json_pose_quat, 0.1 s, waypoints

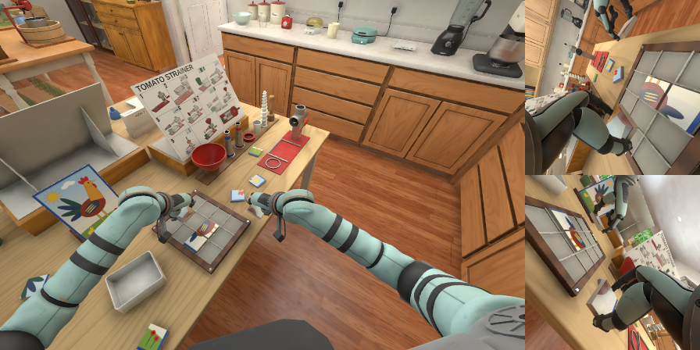R 490 -103 77, 35 0 -94, 67 70 24, 32, tips 12 8 104, 12 68 105, 5 37 53. L 521 128 86, 25 20 -95, -62 78 1, 31, tips 13 -9 104, 13 -69 105, 5 -38 53. Base. Camera 104 -20 645, 67 -17 -72, -23 -97 1
{"right": {"position": [0.490, -0.103, 0.077], "rotation": [0.163, 0.382, 0.907, 0.066], "gripper": 0.032, "thumb": [0.012, 0.008, 0.104], "index": [0.012, 0.068, 0.105], "middle": [0.005, 0.037, 0.053]}, "left": {"position": [0.521, 0.128, 0.086], "rotation": [0.152, -0.323, 0.932, 0.057], "gripper": 0.031, "thumb": [0.013, -0.009, 0.104], "index": [0.013, -0.069, 0.105], "middle": [0.005, -0.038, 0.053]}, "base": [0.000, 0.000, 0.000]}

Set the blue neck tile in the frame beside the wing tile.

{"right": {"position": [0.490, -0.102, 0.077], "rotation": [0.163, 0.386, 0.906, 0.065], "gripper": 0.018, "thumb": [0.012, 0.020, 0.103], "index": [0.014, 0.056, 0.104]}, "left": {"position": [0.526, 0.103, 0.056], "rotation": [0.161, -0.370, 0.913, 0.063], "gripper": 0.016, "thumb": [0.013, -0.020, 0.104], "index": [0.014, -0.058, 0.104], "middle": [0.005, -0.037, 0.054]}, "base": [0.000, 0.000, -0.001]}
